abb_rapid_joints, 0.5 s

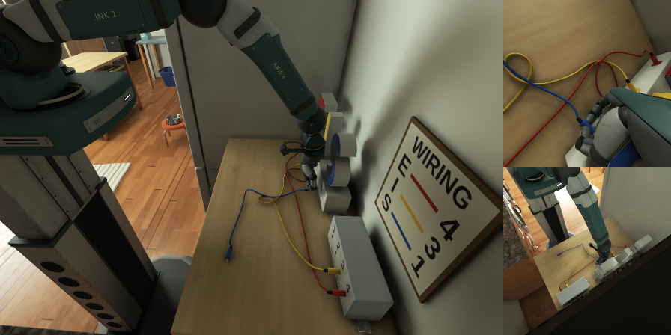R joints -10 74 70 25 -85, 655 75 30, 20 -57 -79, 3 81 -58, 0, tips 18 36 106, 19 56 108, 6 46 62. Torso joints 869. Base. Camera 503 -454 541, -5 78 -62, 100 5 -3
MoveAbsJ [-10.2,74.0,70.1,25.4,-85.1], vmax, fine, tool0;
g_MoveTo 0.3;
Set_thumb [17.6,35.5,105.7];
Set_index [18.6,56.1,107.9];
Set_middle [6.3,45.5,62.3];
Set_torso [868.9];
Set_base [0.0,0.0,0.0];

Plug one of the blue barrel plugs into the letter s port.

MoveAbsJ [-10.0,75.4,67.0,27.2,-85.3], vmax, fine, tool0;
g_MoveTo 0.2;
Set_thumb [18.1,43.7,102.2];
Set_index [20.6,46.3,101.6];
Set_middle [6.3,45.5,62.5];
Set_base [0.1,0.0,0.0];
